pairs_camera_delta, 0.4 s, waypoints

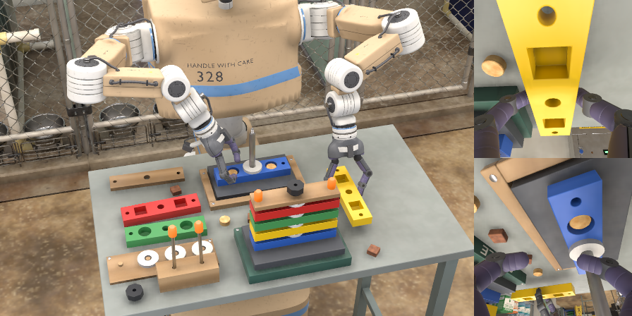R 1 33 1882, 49 68 54, 13 -67 73, 49, tips 0 -33 130, 0 33 131. L 284 88 1855, 10 96 28, 97 -15 17, 43, tips 0 30 145, 0 -30 146. Base. Camera 2168, -1 -77 -64

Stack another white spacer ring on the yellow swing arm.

R: position x=-50 y=+100 z=-82 rotation rx=-0.9 ry=+16.3 rz=+16.9 grip=+1 thumb thumb_x=+0 thumb_y=+0 thumb_z=+0 index index_x=+0 index_y=+1 index_z=+0 | L: position x=-50 y=-72 z=-32 rotation rx=+0.2 ry=+19.1 rz=+15.8 grip=-15 thumb thumb_x=+0 thumb_y=-30 thumb_z=-11 index index_x=+0 index_y=+43 index_z=-19 | base forward=+0 left=+0 turn_left=+0.0
